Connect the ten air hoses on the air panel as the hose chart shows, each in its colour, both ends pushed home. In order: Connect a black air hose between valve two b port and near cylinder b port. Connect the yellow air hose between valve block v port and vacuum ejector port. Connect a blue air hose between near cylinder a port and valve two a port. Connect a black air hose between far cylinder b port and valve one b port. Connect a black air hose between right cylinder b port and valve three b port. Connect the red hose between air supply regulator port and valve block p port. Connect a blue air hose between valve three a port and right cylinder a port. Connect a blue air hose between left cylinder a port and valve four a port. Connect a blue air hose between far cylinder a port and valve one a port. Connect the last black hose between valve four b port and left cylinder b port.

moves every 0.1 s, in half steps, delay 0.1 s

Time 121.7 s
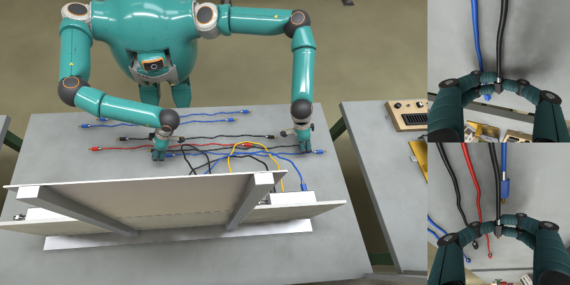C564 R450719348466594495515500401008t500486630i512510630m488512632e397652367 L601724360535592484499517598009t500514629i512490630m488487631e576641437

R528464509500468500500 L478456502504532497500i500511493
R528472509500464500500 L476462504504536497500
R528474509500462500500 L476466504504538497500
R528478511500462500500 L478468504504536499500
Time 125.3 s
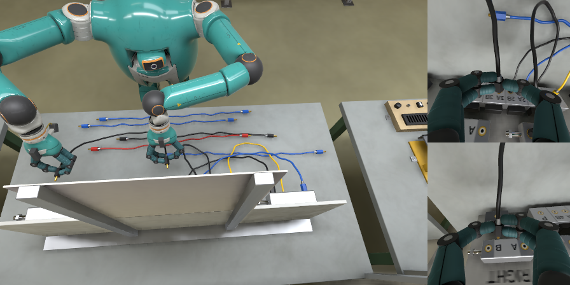C564 R385681312502595468600500507008t500486630i512510630m488512632e333635384 L466694325503594467599501512009t500514629i512490631m488487632e528641381

R467506463500492500500 L485564421498512498500
R480508459500492500500 L492560436498508500500e459532485
R488508459 L499554453498504500500
R495506472498498500500 L503538471
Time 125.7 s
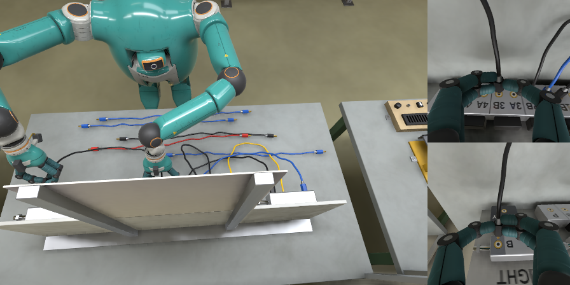C564 R378682303504595468599500513008t500486630i512510631m488512632e333637383 L462707309501595468600500504008t500514629i512490631m488487632e517649377

R499506484 L501524486498502500500
R501502492 L501510494t500484490i500514492m500517490
L502504498t500486492i500512493m500515491
hold
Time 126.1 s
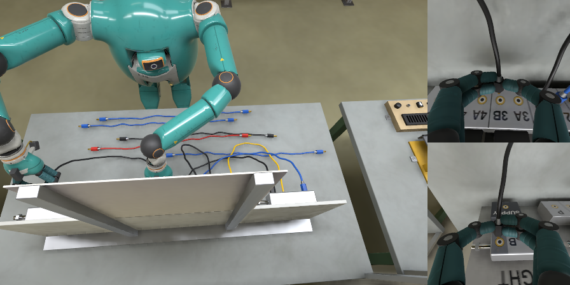C564 R377683299505594468599500514008t500486630i512510631m488512632e336638381 L462713305501594467600500503008t500514629i512490631m488487632e514653376

hold
L500500500
R500500500
hold
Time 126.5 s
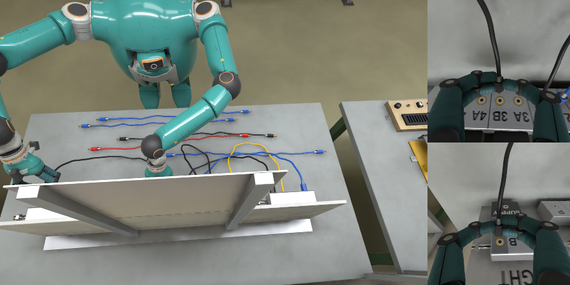C564 R377683299505594467599500514008t500486630i512510631m488512632e336638381 L462713304501594467600500503009t500514629i512490631m488487632e514653376

hold
hold
R502496489514496501500 L504494487502500500500
R507492480525494502500 L506488477
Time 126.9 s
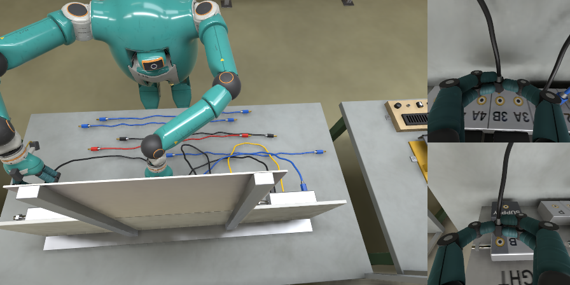C564 R377683298504595469599500514008t500486630i512510631m488512632e336638381 L462713304501594467600500503009t500514629i512490631m488487632e514653376

R509494480516496501500t500516489i500488493m500485491 L505492475502500500500
R505500483t500515490i500489494m500485492 L503498481
R501504484500500502500 L499504484
R501508484 L499508484
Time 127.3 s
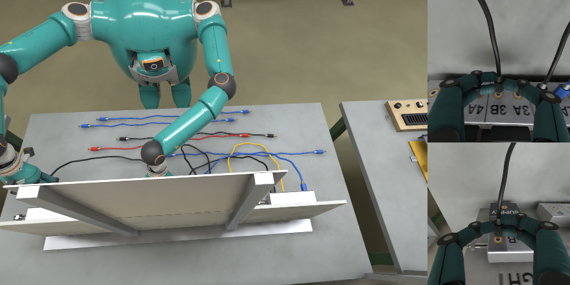C564 R379683294505598479599499517008t500486630i512510631m488512632e346638375 L463712299501595468600500503009t500514629i512490631m488487632e510653375

R501508484 L503508485
R502502487 L502500487
R501498492 L500498490t500485491i500513492m500516491
R501498492t500516489i500488493m500485491 L500500490t500483489i500514490m500518489
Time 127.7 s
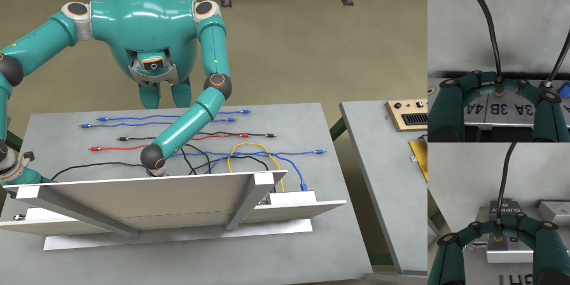C564 R379684292504598479599500517007t500486630i512510631m488512632e350639373 L463713297501595468600500503009t500514629i512490632m488487632e507654375

R501498492t500518488i500487492m500483490 Lt500482487i500516489m500519488
Rt500519486i500485491m500482489 Lt500481487m500520488
Rt500520485i500485490m500481488
L501500494
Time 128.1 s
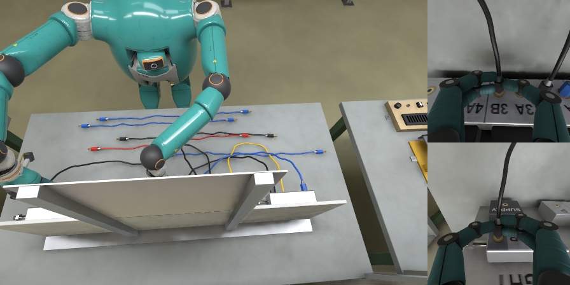C564 R379684292504598479599500517007t500486630i512510630m488512632e351639373 L463713296501595468600500503009t500514629i512490631m488487632e506654375

hold
R500498490 L502500489
R501498484 L501500484
R503500481 L501502482
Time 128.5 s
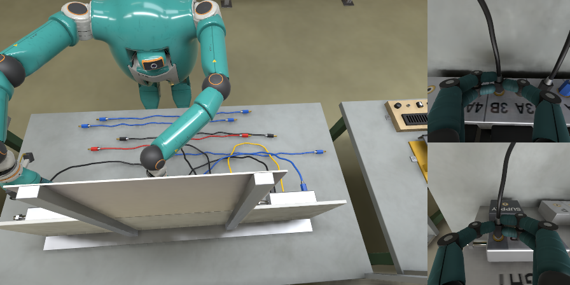C564 R379683291504598479599500517007t500486630i512510630m488512632e352639373 L463712296501595468600500503008t500514629i512490631m488487633e506654375

R502500479 L502500479
R502500475 L503500475
R503500473 L503502471
R503500475 L503502473
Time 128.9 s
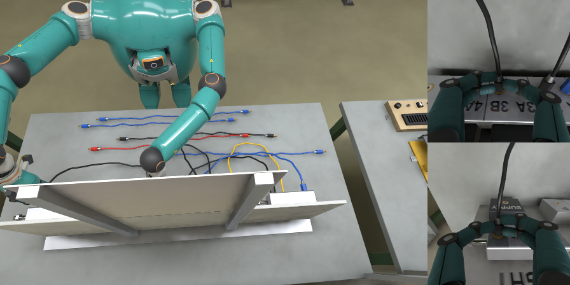C564 R379683289504598479599500517007t500486630i512510630m488512632e356639371 L463712294501595468600500503008t500514629i512490631m488488633e503655375

hold
hold
hold
hold
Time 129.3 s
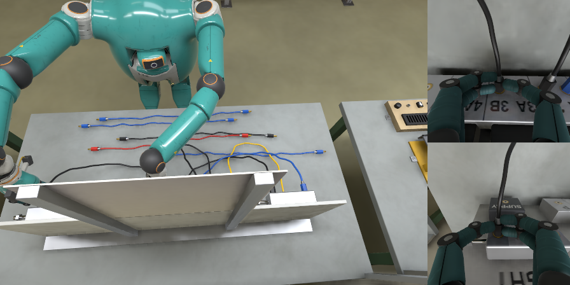C564 R379683289503598480599500516007t500486630i512510630m488512632e358639371 L463712294501595469600500503009t500515629i512490631m488488632e502655374

hold
R503502483 L502500479
R501502494 L501500492
R501502504 L500500502
R501502504 L501500504
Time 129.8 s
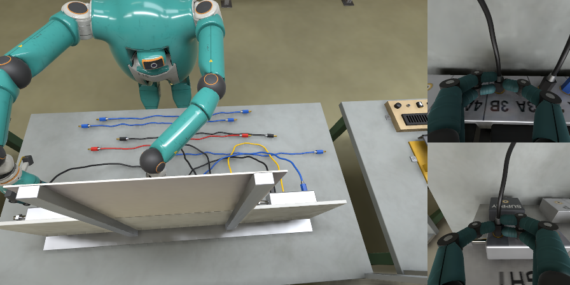C564 R379683289504598479599500516007t500486630i512510630m488512632e356639371 L463712294501595468600500503008t500515629i512490631m488488632e503655374

R501500504 L501500504
Lt500482488i500515490m500519488
Lt500485490i500513492m500516490
Lt500483489i500514491m500518489
Lt500481488i500516490m500519488
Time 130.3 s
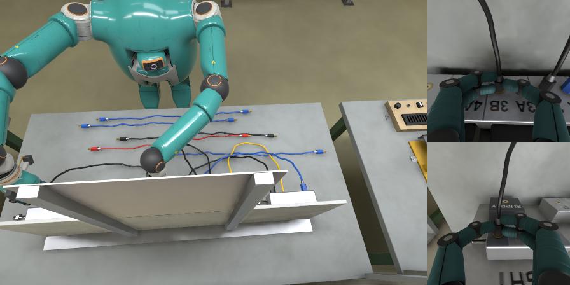C564 R379683289504598479599500516007t500486630i512510630m488512632e354639372 L463712294501595468600500503008t500514629i512490631m488488633e505654374

Ri500485491 Lt500481487i500516489
Rt500514489i500491494m500487491 Lt500486491i500510492m500514491
Rt500503495i500501498m500499496 Lt500497497i500499497m500502496
Rt500494499i500509500m500507498 Lt500505500i500491499m500494498
Rt500493500i500510501m500508499 Lt500507501i500491499m500493498
Rt500493501i500509501m500508500 Lt500507501i500492500m500493499
Rt500497501i500504501m500504501 Li500496500m500497500
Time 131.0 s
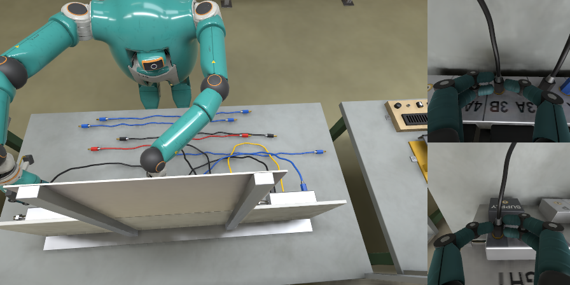C564 R379683290504598479599500517017t500482629i512516630m488516630e354639372 L463712295501595468600500503017t500518629i512484630m488484630e505654375

Ri500501500 Lt500501500i500499500
Rt500501500
Rm500499500 Lt500499500
hold
hold
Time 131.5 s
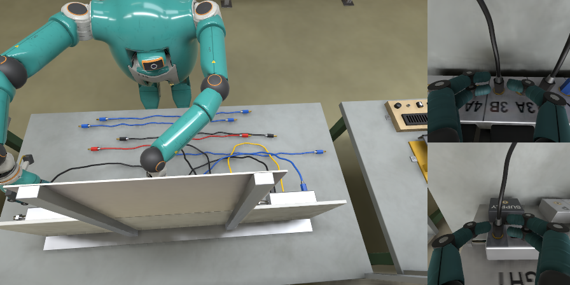C564 R379683290504598479599500517023t500479630i512520630m488520631e353639372 L463712295501595468600500503023t500521629i512480630m488480630e505654375

R498492502t500498500i500502500m500502500 L498492502t500502500i500498500m500498500
R499480504 L499480506
R500460510 L500462512
R499446518500504500500e494468509 L500450522500498500500e523466504
R503446536500516500500e473464519 L506446542500488500500e538458507
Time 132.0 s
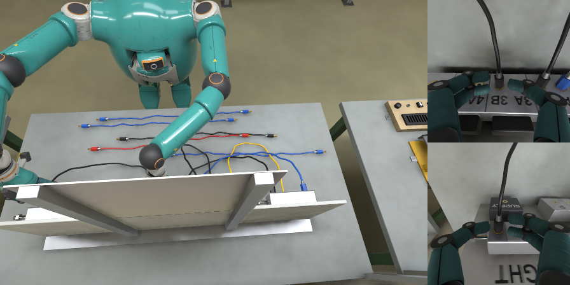C564 R379679291504598479599500517026t500478630i512522631m488521631e353637373 L463708296501595468600500503027t500523629i512478630m488479630e507652375

R506462552498528500500 L511450561500476500500
R509484557498534502500 L515462570500468500500
R508502555498536502500 L517470570500464500500
R508518551498538500500 L517476570502464500500
